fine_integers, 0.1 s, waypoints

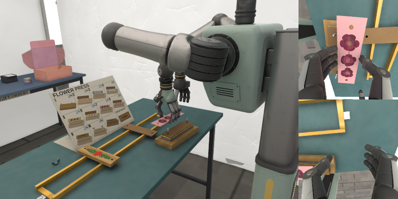R 450 -222 117, 0 -3 -100, 10 -99 3, 83, tips 0 -52 145, 23 50 147, 0 49 147, -23 49 147. L 386 -8 113, -3 0 -100, 100 -2 -3, 53, tips 0 37 145, 23 -35 146, 0 -35 146, -23 -35 146. Base. Camera -225 821 554, 62 -71 -32, -76 -65 -3
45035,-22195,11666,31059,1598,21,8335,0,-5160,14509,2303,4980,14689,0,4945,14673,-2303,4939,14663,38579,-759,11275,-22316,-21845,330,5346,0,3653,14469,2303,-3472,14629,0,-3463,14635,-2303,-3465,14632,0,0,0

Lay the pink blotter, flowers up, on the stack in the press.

45016,-22236,11667,31061,1599,24,8405,0,-5199,14506,2303,5017,14687,0,4982,14671,-2303,5043,14657,35081,-2417,10967,-22246,-21891,337,3914,0,2581,14292,2303,-2959,14558,0,-2946,14562,-2303,-2936,14556,-51,37,1
